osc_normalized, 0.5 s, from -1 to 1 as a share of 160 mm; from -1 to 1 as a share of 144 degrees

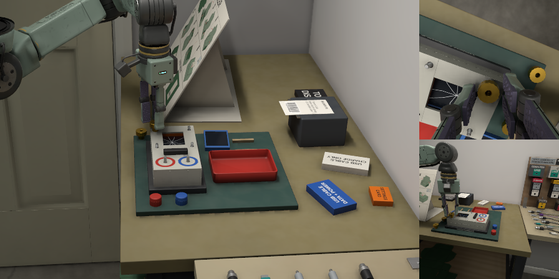R 507 -269 99, 0 0 -100, 4 100 0, 31. Camera -84 -1502 767, 45 76 -47, 87 -50 2

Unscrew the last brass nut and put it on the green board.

[0.000, 0.000, 0.000, -0.001, 0.000, -0.305, 1.00]
